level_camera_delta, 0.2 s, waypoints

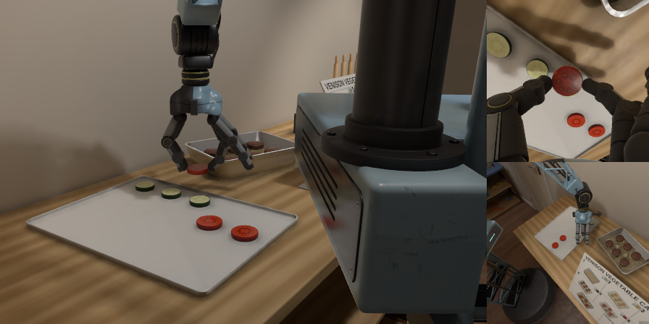R -98 313 971, 1 100 0, 100 -1 2, 44, tips 0 -36 176, 30 113 166, 0 32 178, -30 113 166. Camera 398, 1 31 95, 100 -2 0

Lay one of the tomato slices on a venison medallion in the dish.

R515493555500500499485t500501500i500500500m500497499r500501499
